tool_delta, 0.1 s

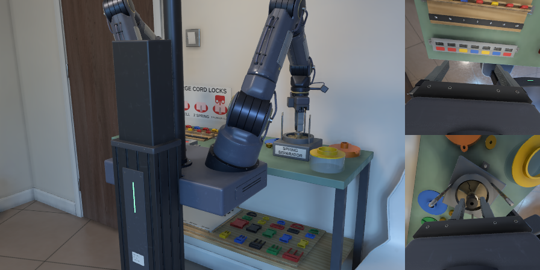R 358 333 1430, 0 100 0, -3 0 -100, 35. L -210 245 1687, 0 100 0, 81 0 -58, 110. Base. Camera 442, 0 24 97, 100 2 0

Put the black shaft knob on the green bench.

R500500500500500556486 L500500500500500500500 B500500500
